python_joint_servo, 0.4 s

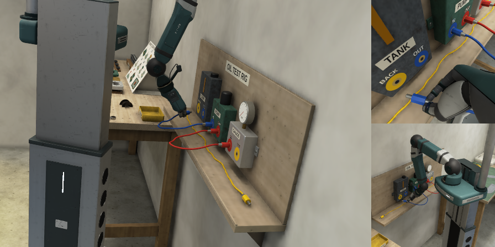R joints 69 67 134 -52 86, 226 -336 64, 70 -15 -70, -61 -63 -48, 0, tips 15 37 124, 17 57 125, 7 45 63. Torso joints 938. Base. Camera -1409 -560 584, 94 12 -32, 17 -98 13
arm.servo_j([1.204, 1.162, 2.332, -0.913, 1.494])
arm.gripper.move(0.000)
arm.move_thumb(0.015, 0.037, 0.124)
arm.move_index(0.017, 0.057, 0.125)
arm.move_middle(0.007, 0.045, 0.063)
torso.move(0.938)
base.move(0.000, 0.000, 0.000)

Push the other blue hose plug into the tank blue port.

arm.servo_j([1.284, 1.087, 2.369, -0.794, 1.695])
arm.move_thumb(0.016, 0.044, 0.122)
arm.move_index(0.018, 0.049, 0.123)
arm.move_middle(0.007, 0.045, 0.062)
